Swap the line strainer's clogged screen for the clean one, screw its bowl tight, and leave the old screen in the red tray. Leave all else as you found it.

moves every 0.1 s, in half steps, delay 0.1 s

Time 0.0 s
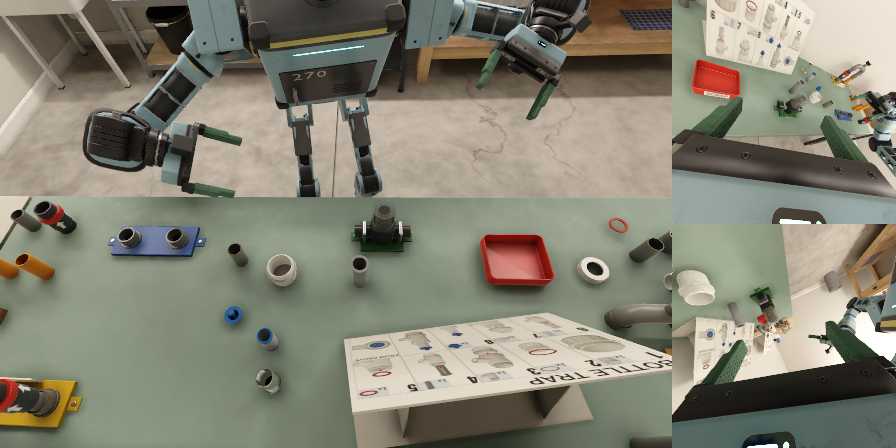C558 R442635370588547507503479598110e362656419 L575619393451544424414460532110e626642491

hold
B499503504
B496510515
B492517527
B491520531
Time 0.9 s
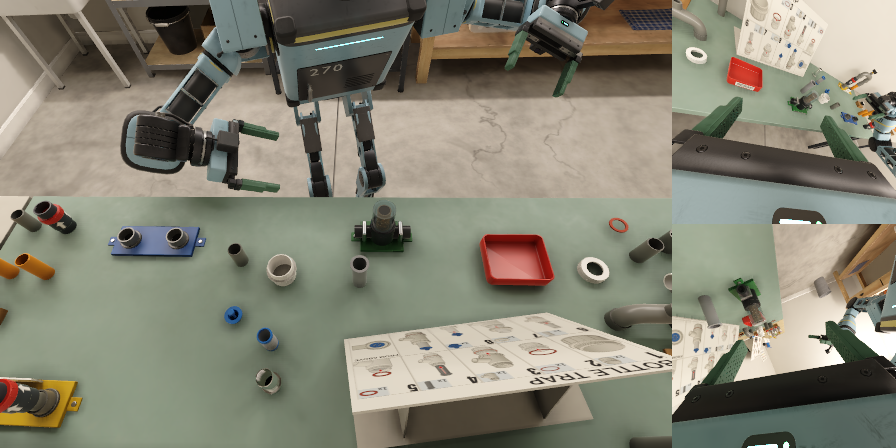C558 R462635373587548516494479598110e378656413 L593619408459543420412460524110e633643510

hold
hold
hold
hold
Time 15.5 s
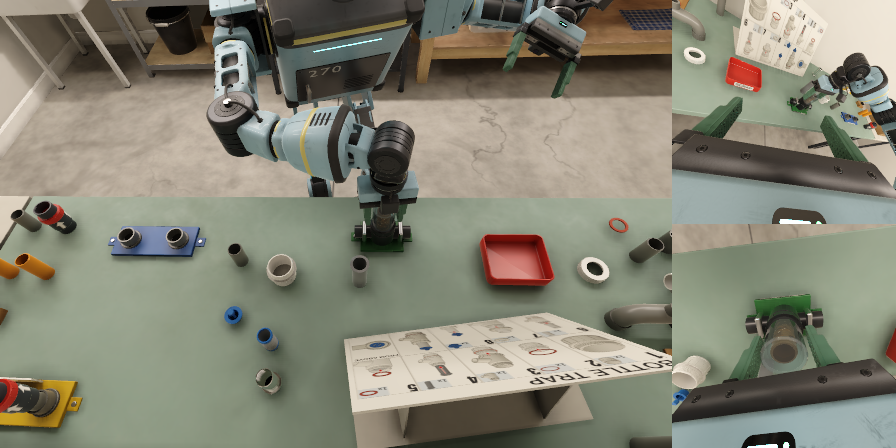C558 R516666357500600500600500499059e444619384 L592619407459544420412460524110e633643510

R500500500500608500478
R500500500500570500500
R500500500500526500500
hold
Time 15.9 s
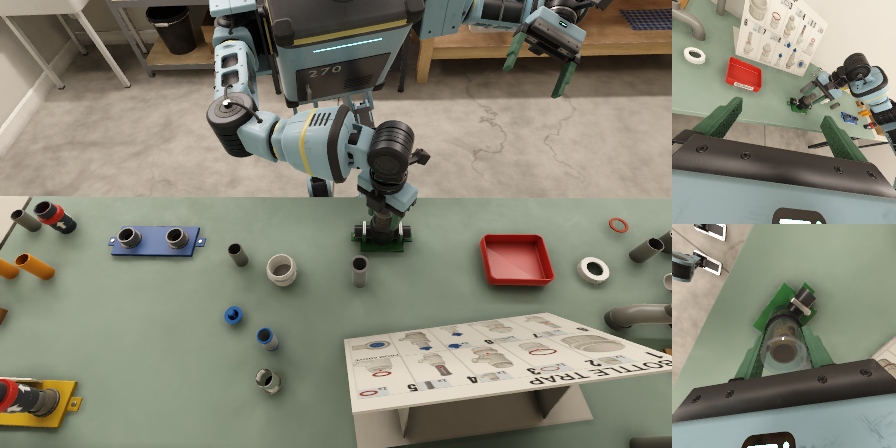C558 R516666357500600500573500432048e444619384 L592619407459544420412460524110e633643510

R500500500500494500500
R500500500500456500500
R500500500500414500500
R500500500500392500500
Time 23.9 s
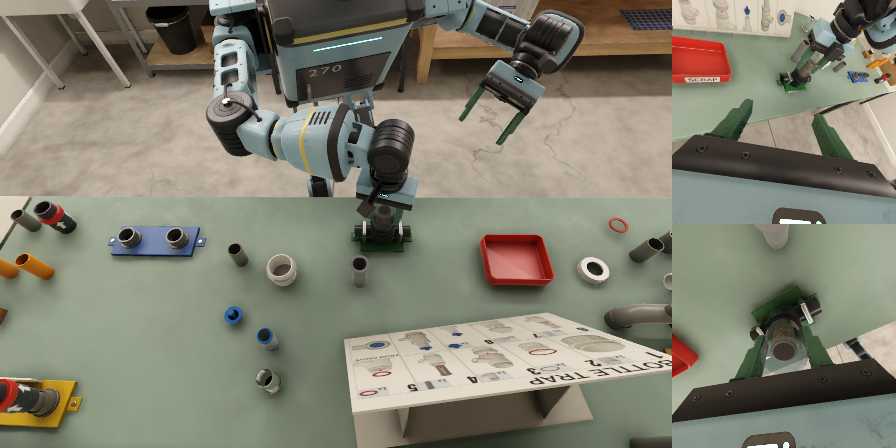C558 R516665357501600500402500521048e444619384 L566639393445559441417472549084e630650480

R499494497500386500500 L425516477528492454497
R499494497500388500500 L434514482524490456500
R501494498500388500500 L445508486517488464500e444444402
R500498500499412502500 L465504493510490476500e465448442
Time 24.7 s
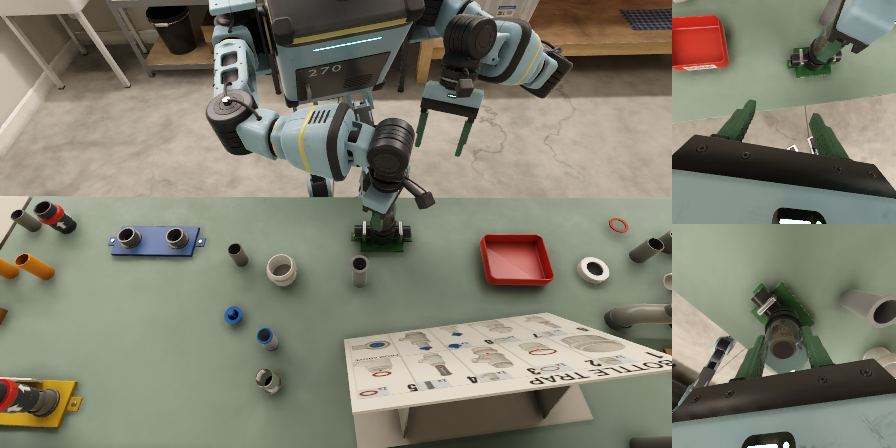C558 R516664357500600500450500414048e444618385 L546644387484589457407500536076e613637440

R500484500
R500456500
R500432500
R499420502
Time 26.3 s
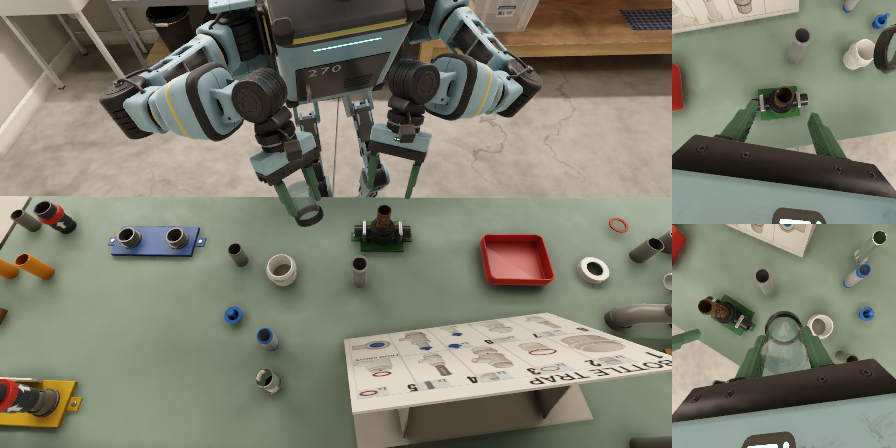C558 R474641349525588460425492435048e389614395 L518650363482585450406500534071e590635423

R498500499
R500500500500500500500 L502500501
R500500500
L498512492500500500494
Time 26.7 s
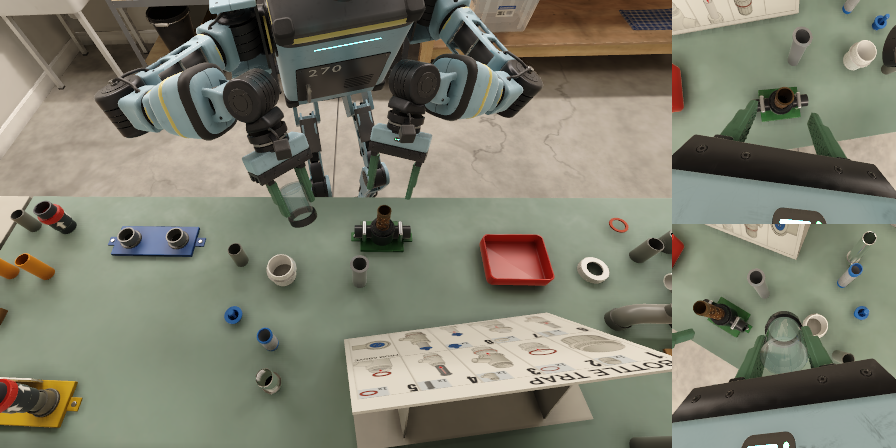C558 R473641349525588459424492435048e389614395 L519650363482585450406500534071e590635423

L492534474
L488552465500500500485
L486554464
L489552468500500500492
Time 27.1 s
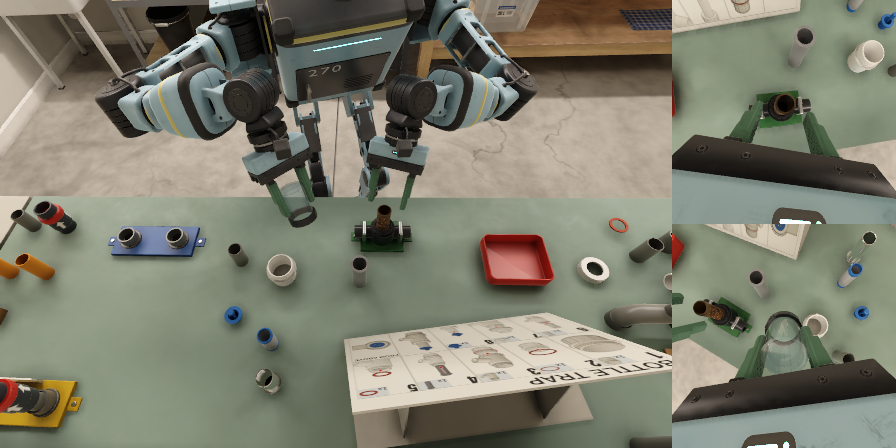C558 R474641349525588459424492435048e389614395 L517658358482585450406500534055e587640423

L491544472
L492532482
L497514493
hold
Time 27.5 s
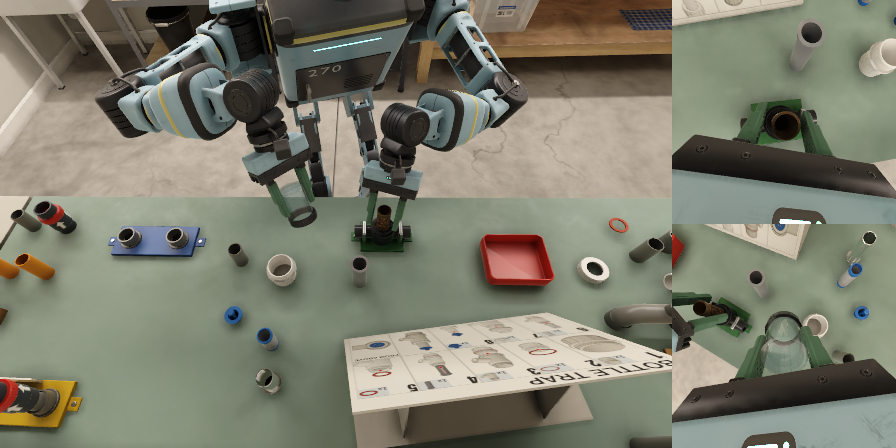C558 R474641349525588459424492435048e389614395 L515666353483585451406500534047e585642422

hold
L500498500500500500478
hold
hold
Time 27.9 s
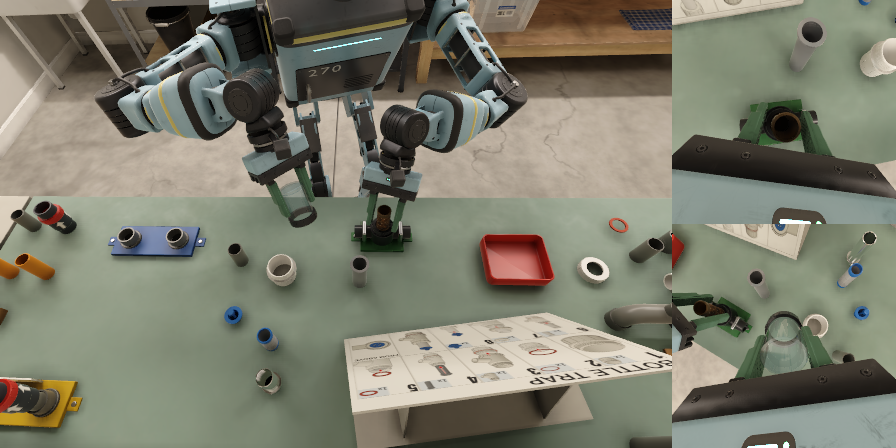C558 R474641349525588459424492435048e389614395 L515667352483585450406500534039e585642422

L500500500
hold
L500500500500500500494
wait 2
L500474500
L505450499500498500500
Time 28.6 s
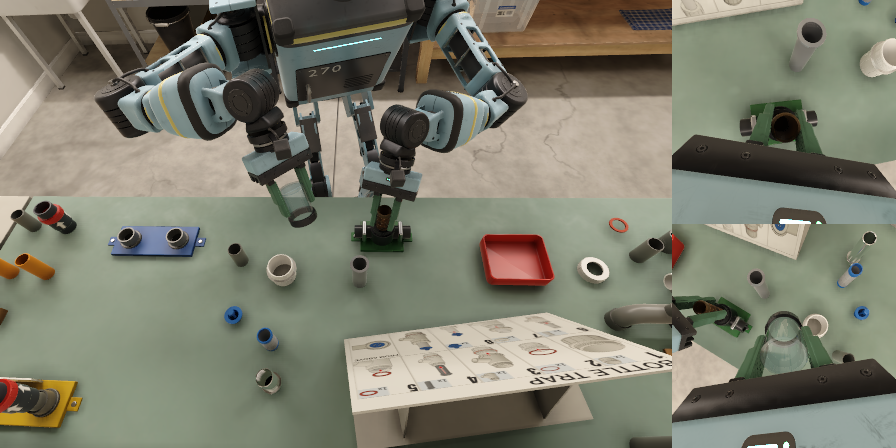C558 R474641349525588459424492435048e389614395 L515666352483585451406500534029e585642422

L530446492500494500500
L559460486500490500500
L583478482500486500500
L594496479500484500500
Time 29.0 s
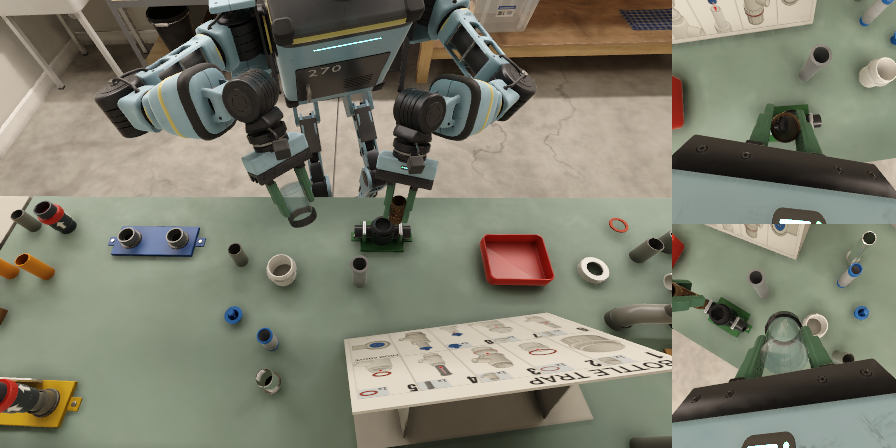C558 R474641349525588459424492435048e389614395 L527656350486585449404500527029e590637423

L598502477500482500500
L598504477500482500500
L599502478500482500500
L599502478500482500500
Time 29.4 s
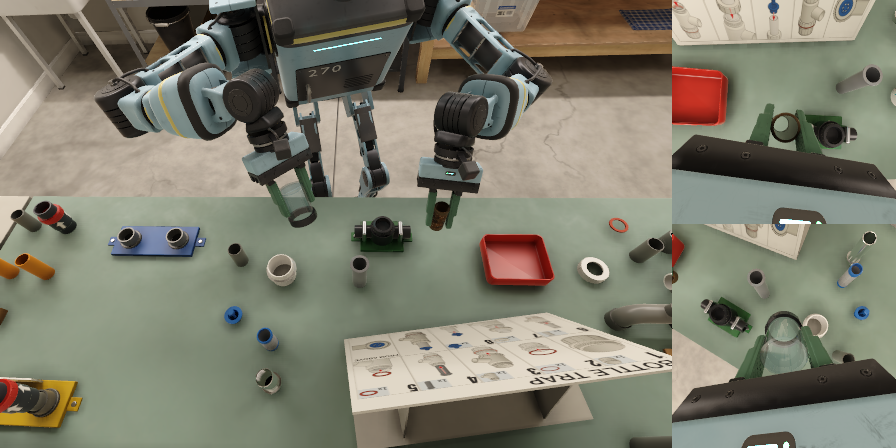C558 R474641349525588459424492435048e389614395 L549656345493585448401500514029e599637429

L599502478500482500500
L598504477498482499500
L599502478498482499500
L598504479501482498500
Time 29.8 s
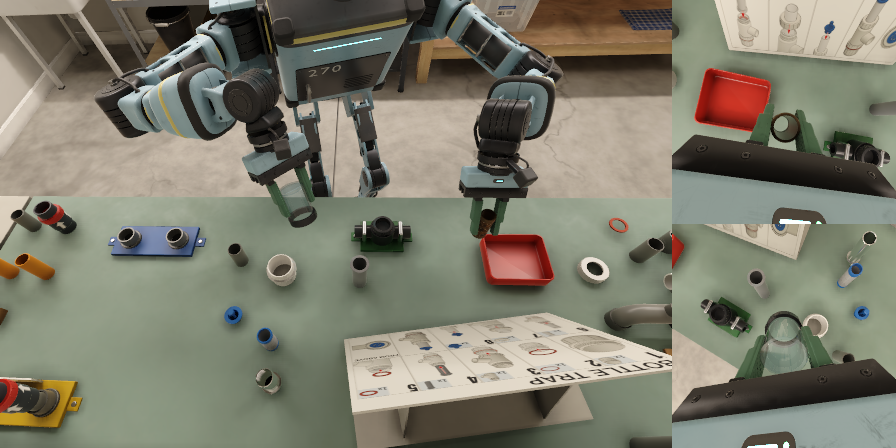C558 R474641349525588459424492435048e389614395 L568657341499585447400500502029e604636432

L591516480500482500500
L578532482500480500500
L548542489500484500500
L519542495498488499500
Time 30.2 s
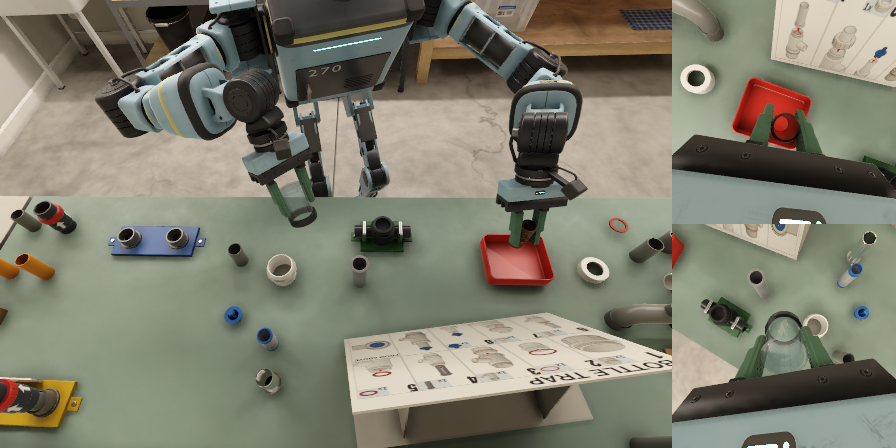C558 R474641349525588459424492435048e389614395 L586662337506585448401500488029e608636435

L504526500
L499508502
hold
hold
hold
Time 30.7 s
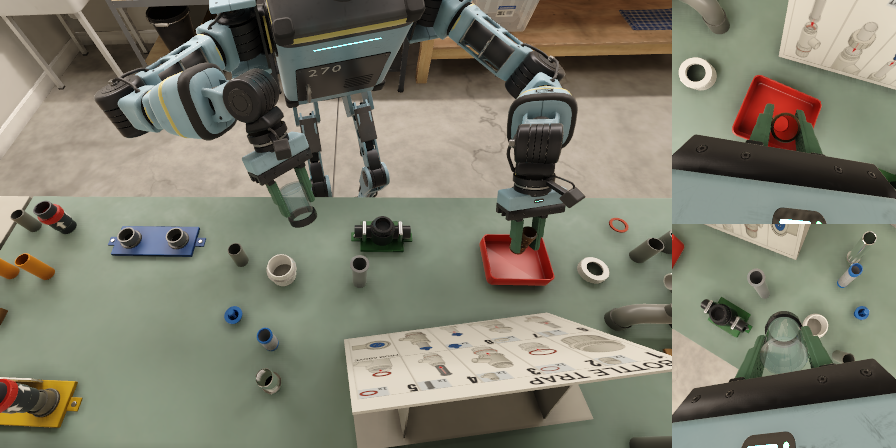C558 R474641349525588459424492435048e389614395 L587666337509585448401500484029e608639436

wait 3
L498518499
L498536499
L500546500
L500542500
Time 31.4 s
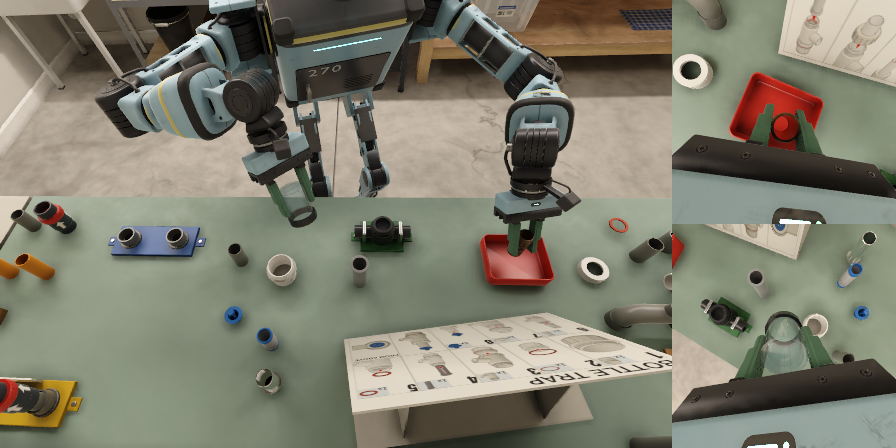C558 R474641349525588459424492435048e389614395 L587671337509585448401500484029e608642437

L502532501
L500520500500500500521
L500510500
hold
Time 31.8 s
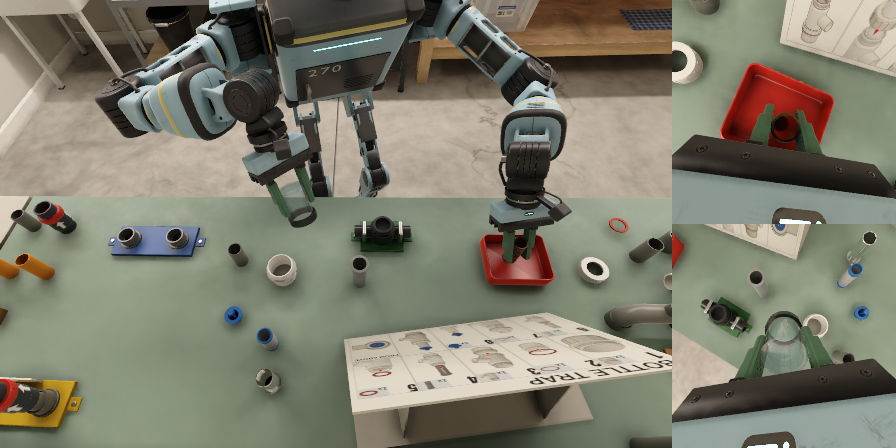C558 R474641349525588459424492435048e389614395 L587677337509585448401500484038e608644437

hold
hold
hold
hold
L500472504
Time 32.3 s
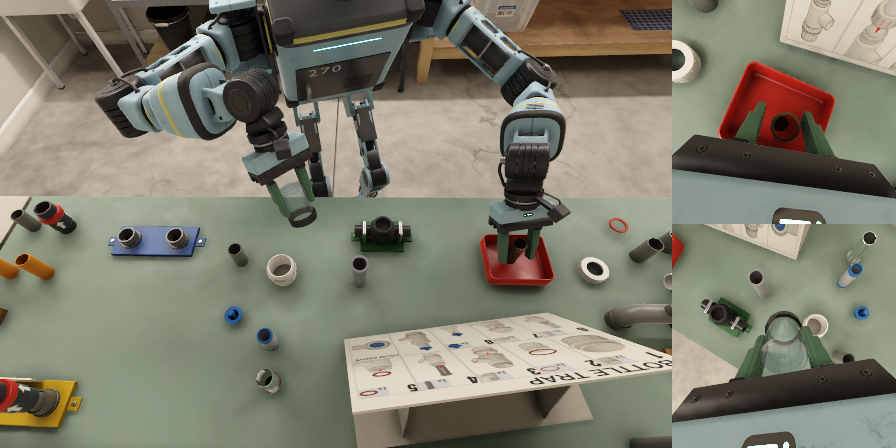C558 R474641349525588459424492435048e389614395 L587678337509585448401500484050e608644437

L499444509500500500504
L499420513
L493414516502502501507
L466426510502506501500
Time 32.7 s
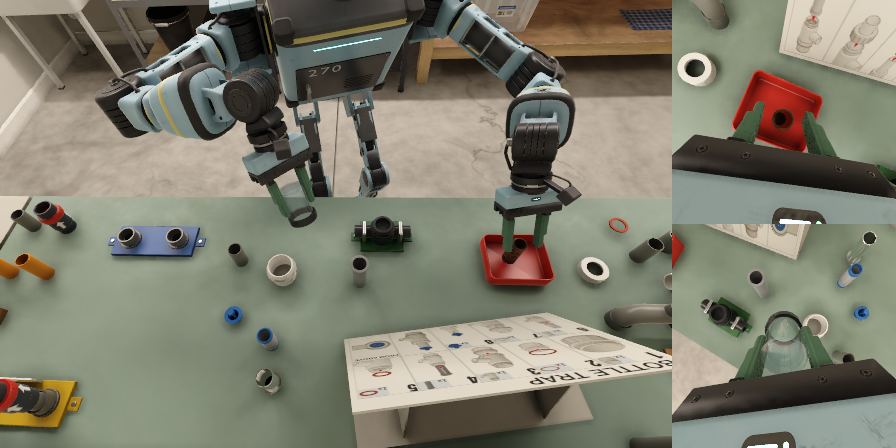C558 R474641349525588459424492435048e389614395 L587664339508585447401500484057e609640437

L436448502500510500504
L414474496500514500500
L405492492500518500504
L401500490500518500500
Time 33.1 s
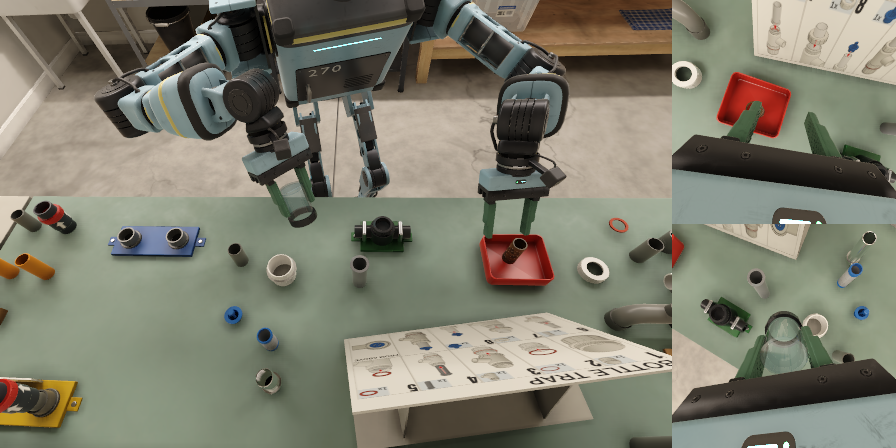C558 R474641349525588459424492435048e389614395 L569655339502585447400500495065e603635431

L398500491498518499504
L400500492498518499500
L400500492500518500504
L403500491500518500500
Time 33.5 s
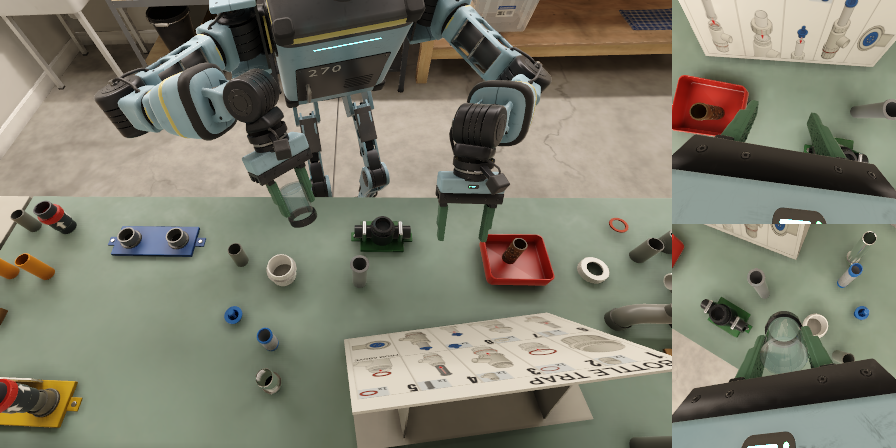C558 R474641349525588459424492435048e389614395 L547655337496585447400500508073e593634424

L406500490499518502500
L425500493499514502500
L446500496500510500500
L472498497
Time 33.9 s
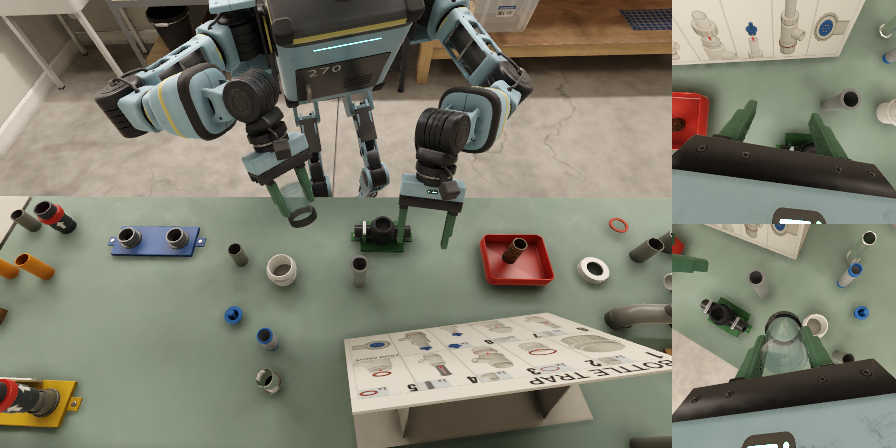C558 R473641349525588459424492435048e389614395 L532655335490585448402500518073e585634420

L491498499
hold
hold
hold
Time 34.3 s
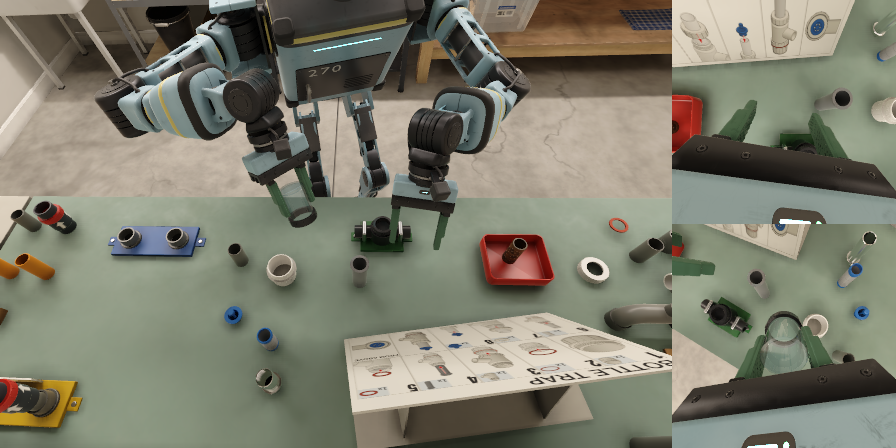C558 R474641349525588459424492435048e389614395 L529655335490585448402500520073e582633419

hold
B501498498
B504494494
B509487488
B514480482
